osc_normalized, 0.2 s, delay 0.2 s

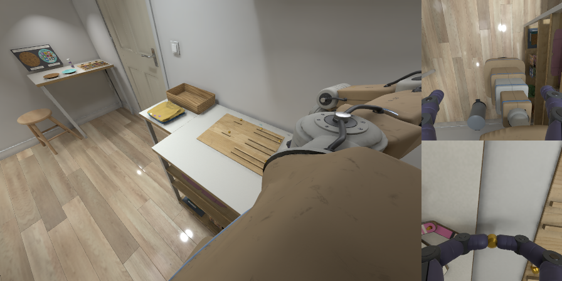R 31 -672 48, 0 0 -100, 99 15 0, 7, tips 0 -12 128, 0 12 129. L 384 142 410, 0 0 -100, 0 -100 0, 126, tips 0 75 146, 0 -74 147. Base. Head -50 45. Camera 70 -66 582, 45 -54 -71, -77 -64 0

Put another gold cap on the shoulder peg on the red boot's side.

[-0.274, -0.069, -0.006, 0.002, -0.001, -0.007, 1.00, 0.000, 0.000, 0.000, 0.000, 0.000, 0.000, 0.000, 0.000, 0.000, 0.000, 0.000, 0.000, -1.00, 0.000, 0.000, 0.000, 0.000, 0.000, 0.000, 0.000, 0.000, 0.000, 0.000, 0.000]
